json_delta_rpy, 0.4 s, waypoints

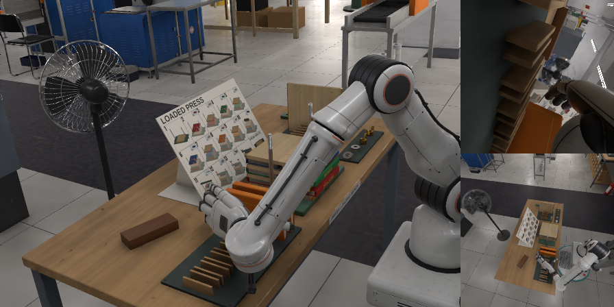R 485 188 72, 4 -95 -30, 100 4 0, 136, tips 22 -43 157, 30 175 157, 5 176 159, -18 177 153, -42 172 125. Base. Camera -136 1120 762, 53 -74 -41, -83 -56 -8

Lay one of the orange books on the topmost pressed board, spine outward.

{"arm": {"position": {"x": 2.4, "y": -22.4, "z": -5.4}, "rotation": {"roll": 0.0, "pitch": 0.0, "yaw": -0.2}, "thumb": {"thumb_x": 0.0, "thumb_y": 0.1, "thumb_z": 0.1}, "middle": {"middle_x": 0.0, "middle_y": 0.1, "middle_z": 0.0}, "ring": {"ring_x": 0.0, "ring_y": 0.2, "ring_z": -0.1}, "little": {"little_x": -0.1, "little_y": 0.1, "little_z": 0.1}}, "base": {"forward": 0.2, "left": 0.0, "turn_left": 0.0}}
